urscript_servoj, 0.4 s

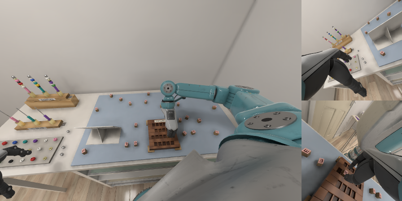R joints 42 62 -50 117 103 -98 -99, 280 -272 73, -1 1 -100, -84 54 1, 12, tips 15 28 124, 16 66 126, 7 44 71. L joints -37 122 25 135 49 -42 80, 428 256 160, 0 0 -100, -98 20 0, 96, tips 15 12 123, 21 -106 124, 4 -106 125. Torso joints 333. Base. Head -35 45. Camera 126 -47 551, 58 -41 -71, -57 -82 0
servoj([0.7294, 1.0889, -0.8688, 2.0399, 1.7956, -1.7093, -1.7197]) # right
rq_move(224) # right
set_thumb([0.015, 0.028, 0.124]) # right
set_index([0.016, 0.066, 0.126]) # right
set_middle([0.007, 0.044, 0.071]) # right
servoj([-0.6383, 2.1340, 0.4421, 2.3496, 0.8477, -0.7401, 1.3944]) # left
rq_move(0) # left
set_thumb([0.015, 0.012, 0.123]) # left
set_index([0.021, -0.106, 0.124]) # left
set_middle([0.004, -0.106, 0.125]) # left
set_torso([0.333])
set_base([0.000, 0.000, 0.0000])
set_head([-0.6108, 0.7850])

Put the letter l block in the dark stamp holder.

servoj([0.6711, 1.2253, -0.7605, 1.9889, 1.8966, -1.4894, -1.5102]) # right
rq_move(223) # right
set_index([0.015, 0.066, 0.125]) # right
set_middle([0.006, 0.044, 0.073]) # right
set_head([-0.6089, 0.7848])
